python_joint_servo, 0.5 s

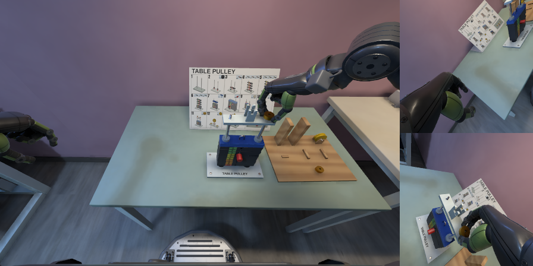R joints 126 66 -108 122 97 -61 23, 422 -200 296, -1 0 -100, 82 57 0, 20, tips 16 29 124, 24 63 125, 6 64 125, -9 40 61, -21 39 56. L joints 59 117 -49 126 117 -56 -14, 310 396 277, 0 -1 -100, -90 43 -1, 23, tips 15 -20 125, 15 -74 125, 6 -43 74, -10 -40 66, -21 -39 60. Torso joints 337. Base. Head 0 49. Camera 97 0 583, 66 0 -75, 0 -100 0
right.servo_j([2.195, 1.144, -1.879, 2.127, 1.690, -1.062, 0.406])
right.gripper.move(0.020)
right.move_thumb(0.016, 0.029, 0.124)
right.move_index(0.024, 0.063, 0.125)
right.move_middle(0.006, 0.064, 0.125)
right.move_ring(-0.009, 0.040, 0.061)
right.move_little(-0.021, 0.039, 0.056)
left.servo_j([1.026, 2.047, -0.854, 2.196, 2.048, -0.970, -0.240])
left.gripper.move(0.023)
left.move_thumb(0.015, -0.020, 0.125)
left.move_index(0.015, -0.074, 0.125)
left.move_middle(0.006, -0.043, 0.074)
left.move_ring(-0.010, -0.040, 0.066)
left.move_little(-0.021, -0.039, 0.060)
torso.move(0.337)
base.move(0.000, 0.000, 0.000)
head.move(0.001, 0.849)

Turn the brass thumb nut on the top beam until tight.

right.servo_j([2.307, 0.876, -1.974, 2.231, 1.399, -1.457, 1.617])
right.gripper.move(0.005)
right.move_thumb(0.017, 0.046, 0.119)
right.move_index(0.022, 0.057, 0.123)
right.move_middle(0.006, 0.055, 0.122)
right.move_ring(-0.010, 0.041, 0.057)
right.move_little(-0.021, 0.041, 0.052)
left.servo_j([1.025, 2.047, -0.860, 2.197, 2.046, -0.964, -0.241])
left.move_ring(-0.010, -0.040, 0.065)
torso.move(0.339)
